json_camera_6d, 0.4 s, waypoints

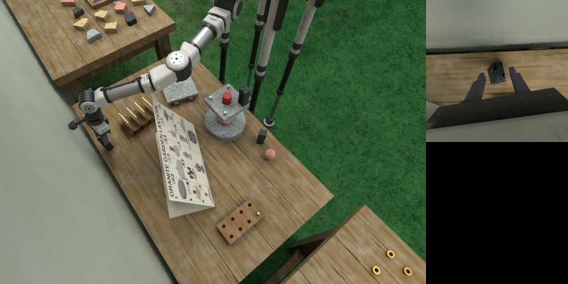R -495 -17 1082, -14 59 79, -74 -60 31, 52. Base. Camera 1042, 0 -46 -89
{"arm": {"position": [-0.495, -0.017, 1.082], "rotation": [-0.659, 0.540, -0.524, -0.738, -0.597, 0.313], "gripper": 0.052}, "base": [0.000, 0.000, 0.000]}

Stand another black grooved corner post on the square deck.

{"arm": {"position": [-0.494, -0.010, 1.094], "rotation": [-0.657, 0.538, -0.528, -0.739, -0.596, 0.313], "gripper": 0.052}, "base": [0.000, 0.000, 0.000]}
